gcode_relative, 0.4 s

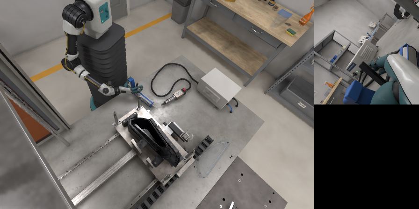R 368 -108 117, 26 96 10, 96 -27 5, 96, tips 15 -16 121, 21 109 123, 4 110 123, -13 111 119, -28 104 102. Base. Camera 782 -808 1182, -15 49 -86, 88 46 11

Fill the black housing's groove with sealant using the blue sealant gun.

G91 G1 X-8.0 Y1.8 Z10.3 A-5.0 B3.7 C2.2 S96.0
M100 (little) 0.3 1.0 -0.5
